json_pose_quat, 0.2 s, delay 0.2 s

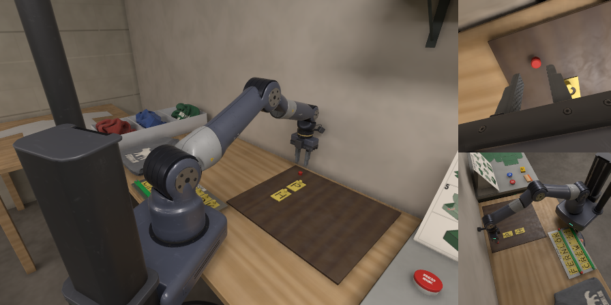R 678 -213 78, 0 0 -100, -41 -91 0, 36. Base. Camera -364 -366 625, 80 40 -45, 44 -90 -1
{"arm": {"position": [0.678, -0.213, 0.078], "rotation": [0.002, 0.978, -0.210, -0.001], "gripper": 0.036}, "base": [0.000, 0.000, 0.000]}

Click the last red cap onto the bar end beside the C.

{"arm": {"position": [0.676, -0.213, 0.051]}}
